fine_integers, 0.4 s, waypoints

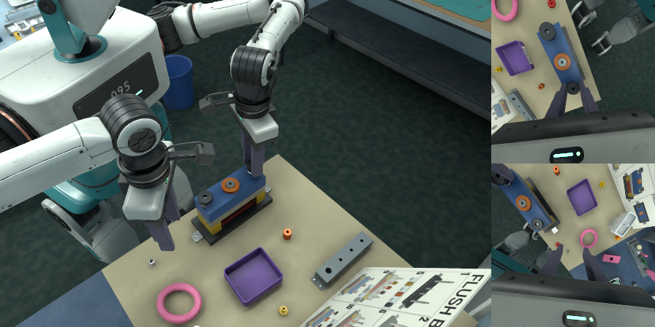R 379 -147 183, 0 0 -100, 51 -86 0, 50. L 401 95 133, 0 0 -100, -85 53 0, 31. Base. Camera 677 -333 745, -37 53 -77, 84 55 -2
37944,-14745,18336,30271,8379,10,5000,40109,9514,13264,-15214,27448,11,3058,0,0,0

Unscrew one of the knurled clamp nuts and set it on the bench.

37907,-14720,18289,30270,8376,4,5000,40035,9582,13265,-25958,17653,10,2165,-17,-1,1
